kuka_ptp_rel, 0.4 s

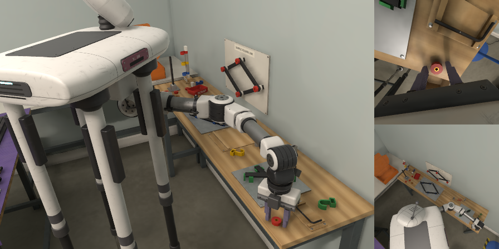R joints 78 88 89 64 92 89 -129, 10 -607 18, -2 0 -100, -22 -97 0, 43. Torso joints 557. Base. Camera -695 -671 723, 80 38 -47, 38 -92 -9

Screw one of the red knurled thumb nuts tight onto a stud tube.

PTP_REL {A1 0.03, A2 -0.24, A3 0.17, A4 -0.05, A5 0.11, A6 -0.22, A7 0.02}
GRIP(3.2)
